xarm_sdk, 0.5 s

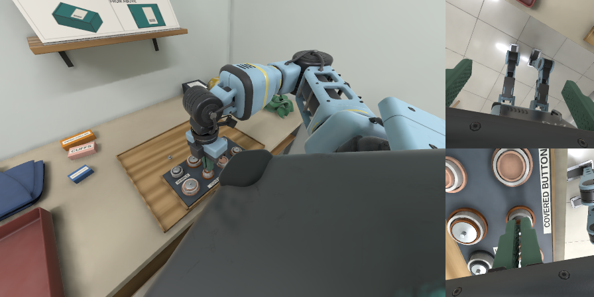R 366 -300 64, 1 1 -100, -98 17 0, 5. L 345 122 320, 0 0 -100, 0 -100 0, 110. Base. Head -60 45. Camera 179 -70 437, 36 -61 -71, -86 -51 0
right.set_servo_cartesian([366.3, -299.6, 63.9, -179.7, 0.4, -100.0])
right.set_gripper_position(37)
left.set_servo_cartesian([344.6, 122.4, 320.2, 180.0, 0.0, 0.0])
left.set_gripper_position(850)
base.move(0.0, 0.0, 0.0)
head.move(-59.5, 45.3)

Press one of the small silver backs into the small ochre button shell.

right.set_servo_cartesian([366.9, -299.2, 54.0, -179.7, 0.5, -100.0])
right.set_gripper_position(0)
left.set_servo_cartesian([344.6, 122.4, 320.0, 180.0, 0.0, 0.0])
base.move(0.0, -0.1, 0.0)
head.move(-59.5, 45.2)
